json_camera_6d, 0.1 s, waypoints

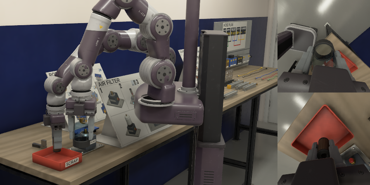R -307 193 1533, -2 97 23, -34 -22 91, 28. L -191 142 1363, -2 98 20, -100 -3 5, 53. Base. Camera 595, 3 -98 -21
{"right": {"position": [-0.307, 0.193, 1.533], "rotation": [-0.939, 0.057, -0.338, -0.342, -0.220, 0.913], "gripper": 0.028}, "left": {"position": [-0.191, 0.142, 1.363], "rotation": [-0.053, 0.202, -0.978, -0.998, -0.034, 0.047], "gripper": 0.053}, "base": [0.000, 0.000, 0.000]}

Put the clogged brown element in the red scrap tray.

{"right": {"position": [-0.307, 0.197, 1.534], "rotation": [-0.939, 0.059, -0.338, -0.342, -0.221, 0.913], "gripper": 0.021}, "left": {"position": [-0.191, 0.142, 1.363], "rotation": [-0.052, 0.202, -0.978, -0.998, -0.033, 0.047], "gripper": 0.047}, "base": [0.001, 0.000, 0.000]}
